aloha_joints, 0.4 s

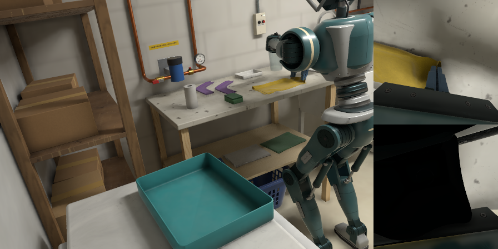R joints 85 47 -93 125 86 -73 80, 359 -106 909, 1 24 -97, -4 -97 -24, 2. L joints 89 -20 -98 50 89 -95 -112, 461 -118 907, 2 23 -97, -3 -97 -23, 2. Torso joints 377. Base. Camera -939 1079 1390, 88 -30 -38, -37 -92 -14
[1.553, -0.341, -1.719, 0.879, 1.553, -1.666, -1.960, 0.02, 1.480, 0.823, -1.619, 2.175, 1.495, -1.278, 1.392, 0.02, 0.377, 0.000, 0.000, 0.000]

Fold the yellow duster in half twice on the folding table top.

[1.526, -0.135, -1.663, 1.137, 1.562, -1.471, -1.899, 0.05, 1.531, 0.586, -1.680, 2.085, 1.473, -1.468, 1.552, 0.00, 0.377, 0.000, 0.000, 0.000]
